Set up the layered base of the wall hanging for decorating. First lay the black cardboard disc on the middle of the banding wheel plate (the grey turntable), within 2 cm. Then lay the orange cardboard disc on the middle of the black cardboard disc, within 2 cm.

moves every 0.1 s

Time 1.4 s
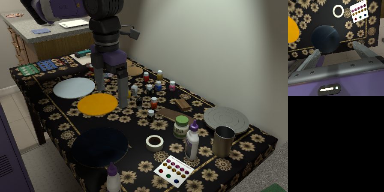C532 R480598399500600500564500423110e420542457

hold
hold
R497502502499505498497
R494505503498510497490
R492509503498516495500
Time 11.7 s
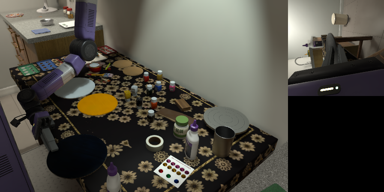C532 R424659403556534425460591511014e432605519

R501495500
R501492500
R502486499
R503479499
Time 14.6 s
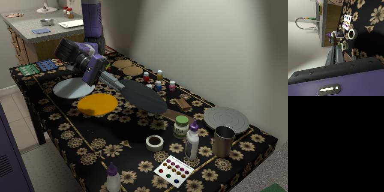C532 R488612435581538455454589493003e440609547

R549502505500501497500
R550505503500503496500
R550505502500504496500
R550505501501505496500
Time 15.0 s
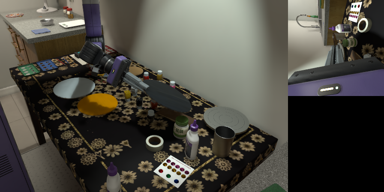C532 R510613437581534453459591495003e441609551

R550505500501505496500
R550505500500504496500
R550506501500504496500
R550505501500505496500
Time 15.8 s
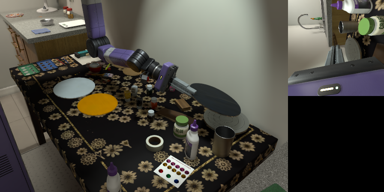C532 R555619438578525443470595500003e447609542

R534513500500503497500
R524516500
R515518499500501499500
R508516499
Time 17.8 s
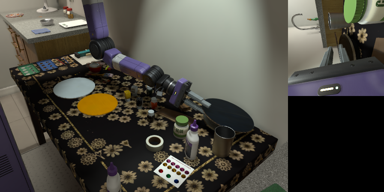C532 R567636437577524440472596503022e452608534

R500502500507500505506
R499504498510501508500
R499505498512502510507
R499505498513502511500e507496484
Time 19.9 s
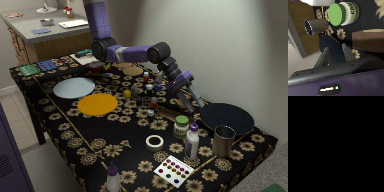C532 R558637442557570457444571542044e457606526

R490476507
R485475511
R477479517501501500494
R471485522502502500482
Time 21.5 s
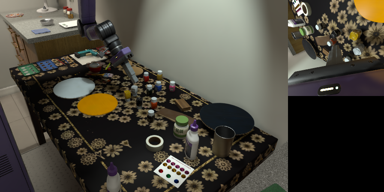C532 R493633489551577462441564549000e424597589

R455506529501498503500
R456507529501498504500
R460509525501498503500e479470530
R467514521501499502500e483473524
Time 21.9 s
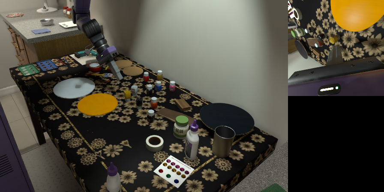C532 R475637501548580464437560548000e413583604

R476521515501500502500e487481515
R484526510e491489507
R492529505500499501500e496497501
R497528501
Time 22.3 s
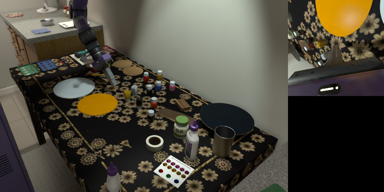C532 R469649505547581465435559548000e408578608

R500523500
R500516500
R500508500
hold
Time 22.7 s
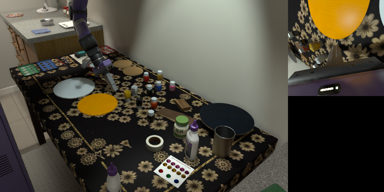C532 R469655505547581465435559548000e408579607

hold
hold
R501503499
R501507499
R501505499
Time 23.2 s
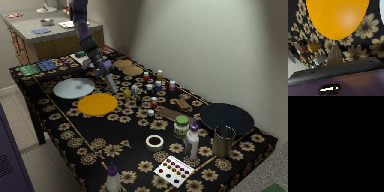C532 R469657505547581465435559548000e409579606

R501500499
R500499498
R497500496
R494502491
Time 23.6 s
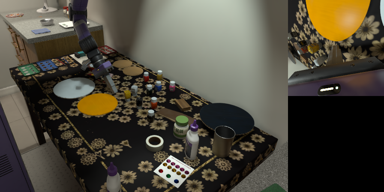C532 R468657504547581465435559548000e408580606

R490502486
R486502480
R482503474
R480503471
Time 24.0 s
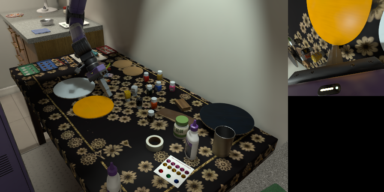C532 R462657496548581466435559548000e405584600

R478502469
R476502465
R476502466
R477502468
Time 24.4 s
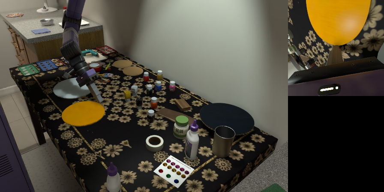C532 R452657482548581465435559548000e402589589

R476502467
R478502469
R478503469
R478503470
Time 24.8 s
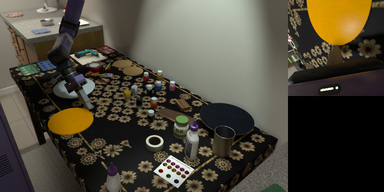C532 R443657469548580465435559548000e402594578

R478503472
R482503475
R485503481
R490503488
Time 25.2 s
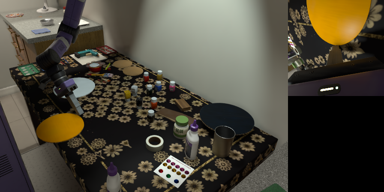C532 R435657459548580465435559548000e402598568

R496503495
hold
hold
R499493501
R498483501500500501510
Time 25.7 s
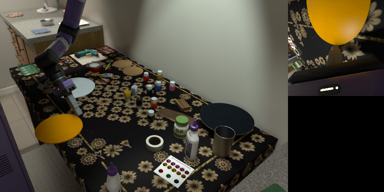C532 R434656458547581465435559548000e402598567

R494475500498500499506
R487473498496501497511
R476479493492501496500
R467488489488501494510
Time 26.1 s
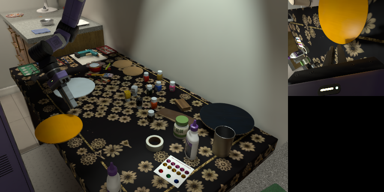C532 R428646457550576459438564544011e400596570

R461494487485501492500
R459496486483501492510e506502501
R458497486483502492500
R458497486484502492509
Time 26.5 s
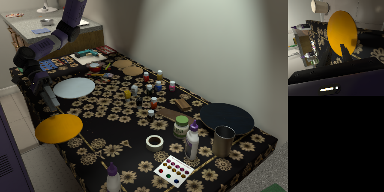C532 R410644451557558442447580528031e402597570

R459497486484502493500
R462499487484502493504
R470507490488501494500
R480516492492501496500
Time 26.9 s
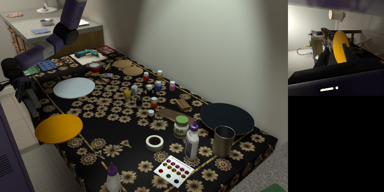C532 R394645446561537430457590510044e400598561

R490526495496501499500
R498532498
R501528499
R501520499500500500500
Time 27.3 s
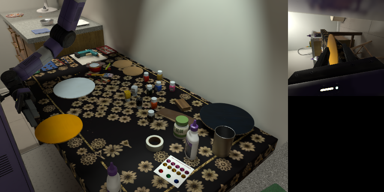C532 R392657444561533428458591507044e399598553

R500511499
hold
hold
hold
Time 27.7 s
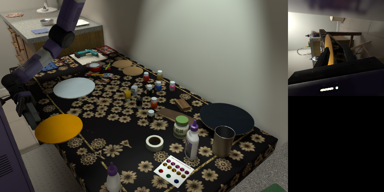C532 R392660444561533428458591506044e398598551

R505499496500500500497
R509499491500500500495
R512499487
R513499486500500500495
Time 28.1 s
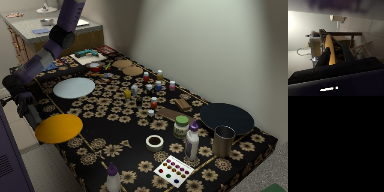C532 R395660441561533428458591506039e399599550

R513499487
R510498489500501500464
R505498494
hold
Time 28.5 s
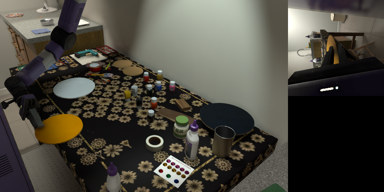C532 R399659437561533428459591506015e401600549

R501500500
R501498500
R501496500
R501493499
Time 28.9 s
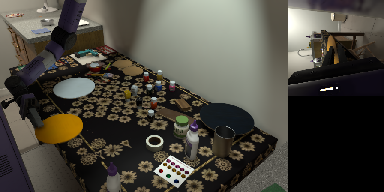C532 R399658437561532428460591506013e401600549

R502487499
R503481499
R504474499
R506468499
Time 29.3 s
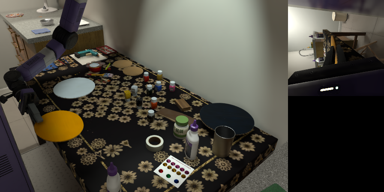C532 R400650436561532428459591507008e402600553

R506464499
R506463499
R505468499
R504476499500499501500
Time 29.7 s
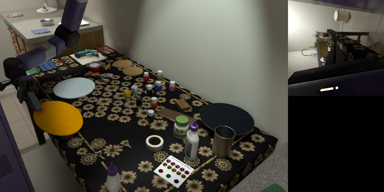C532 R403635436561533428459591507003e403600559

R502487500
R501495500
hold
hold
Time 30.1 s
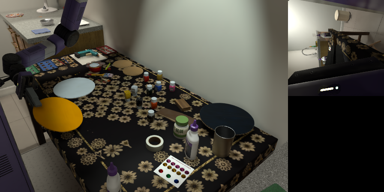C532 R404632436561534428458590506003e402599559

hold
hold
hold
R501500499
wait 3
R509498500500500499500
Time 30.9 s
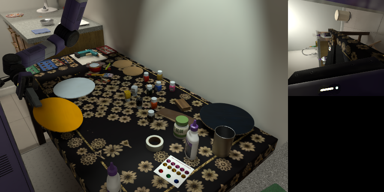C532 R404632436561534428458591507003e402599559

R520496500500499499500
R531494499500497499500
R540493499500496498500
R548492499500496497500
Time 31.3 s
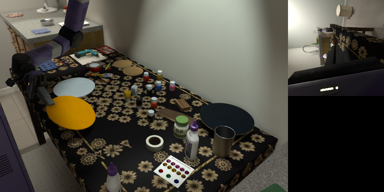C532 R419630435565532431460592505003e407601560

R552491499500496497500
R553491499500495498500
R554491500500495498500
R554491500500496497500
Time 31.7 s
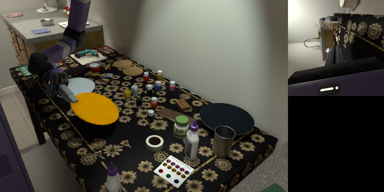C532 R443626435570530435463593502003e412603562

R553491499500496497500
R553491499500495497500
R554491499500495498500
R554492500500497498500
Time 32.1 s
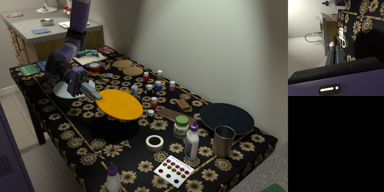C532 R467622434575527440466594500003e414604561

R553493500500498498500
R553495501
R553497502500499498500
R552498502
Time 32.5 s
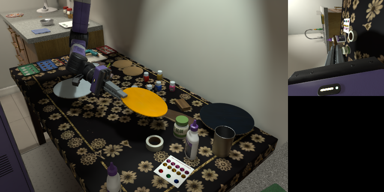C532 R490621435577525441469595500003e417605558

R553498501500501499500
R553498501
R552498502500501499500
R552499502
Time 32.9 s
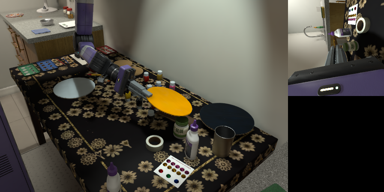C532 R514620435576524440470595500003e424607554

R553499502500501499500
R553499502
R552498502500501499500
R552499502
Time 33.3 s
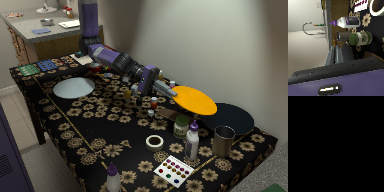C532 R537620436576523439471596500003e434609548

R552499502500501500500
R552499502500501500500
R550500502500501499500
R544504502
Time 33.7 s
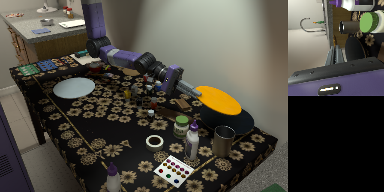C532 R560621437575522438472596500003e447609540

R537508502
R526513502
R516516501
R508516500
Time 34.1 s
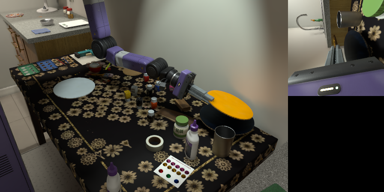C532 R571627437575522438472596500003e455608536

R503513500
R501507500
hold
R499498500500501499500
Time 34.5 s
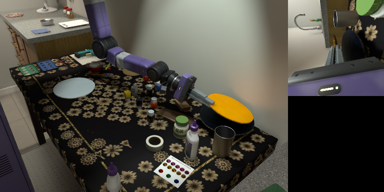C532 R571630437575522437472596501003e456607535

R499498500
R500499500500500500500
R500499500
hold
hold
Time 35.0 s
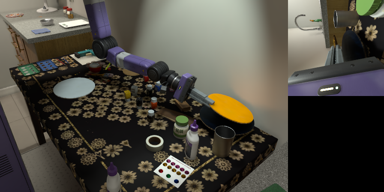C532 R571630437575522437472596501003e456607535

hold
R499498500
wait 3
R500501501
R500504501
R499507500
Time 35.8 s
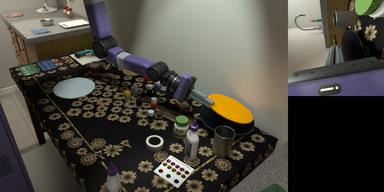C532 R571631437575522437472596501003e456608535

R499508500
R500507500
R500505500500500500515
R500503500
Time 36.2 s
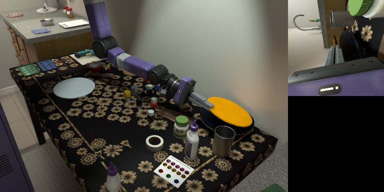C532 R571634437575522437472596501003e456607535

hold
hold
R500499500501500500503
R499500500504501502500
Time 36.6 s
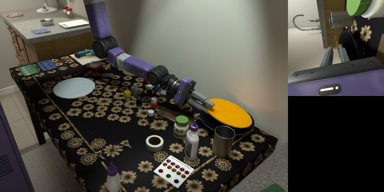C532 R571635437575522437472596501021e456607535

R499501499507501505506
R499503499510501508500
R499505499513502509506
R499505499514502510500
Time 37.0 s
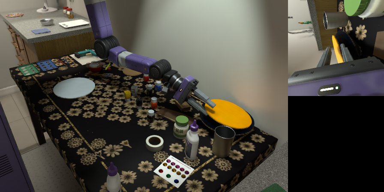C532 R571637437570539440463591516033e459607534

R499505499514502510505
R499505499514502510500
R498504500514502510505e517493484
R497503501513502510500
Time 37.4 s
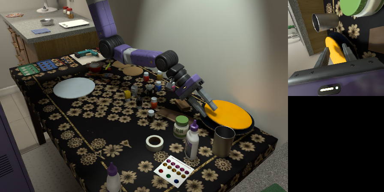C532 R570639436561561449451579535043e466604528

R496503502511501509500
R494502505508500506500
R490500507
R489498509501501501500
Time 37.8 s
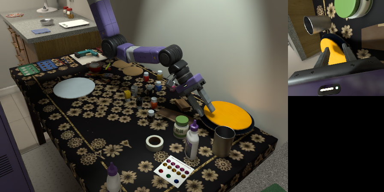C532 R568641438555571456444570545043e469603526

R488497510
R488495509500500500500
R490494507
R495496504
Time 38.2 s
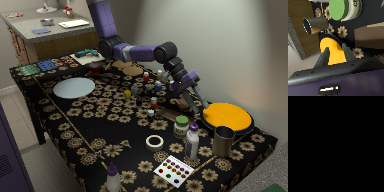C532 R563639442554572456444570545043e464605529

hold
hold
R498491501
R495482503500500500503
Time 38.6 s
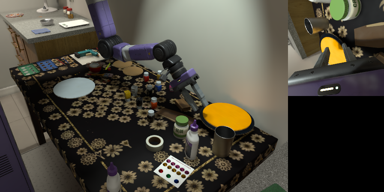C532 R562636443554572456444570545043e464605529

R493473505
R491467507501500501522
R488464510502500502500
R486464511504500504530
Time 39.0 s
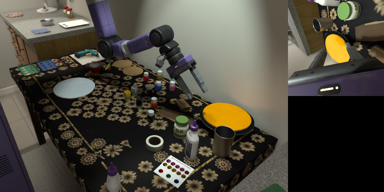C532 R558622446553574458443568547075e464605530

R484465513505500506500
R483467514505500507525
R485473512505500506500
R490480508504500505500
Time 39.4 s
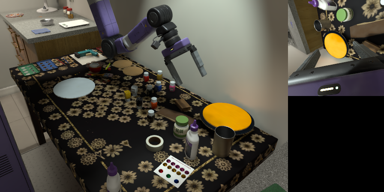C532 R551610452546581463437559551110e469603527

R495489505
hold
hold
hold
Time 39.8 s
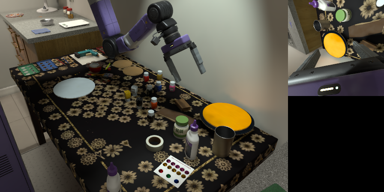C532 R550608452544582464436557552110e471602525

hold
hold
R499499500
hold
